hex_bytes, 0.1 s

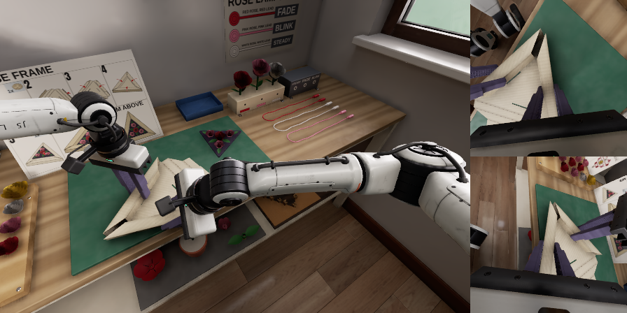R -167 471 248, -61 77 16, -25 -39 89, 28. L -263 479 330, 0 100 0, -97 0 25, 28. Base. Head -6 46. Camera 1273, 0 72 70, 100 0 0

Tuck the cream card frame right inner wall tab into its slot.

7FB811803885805853CE0800800800800800800CF8800800800800800
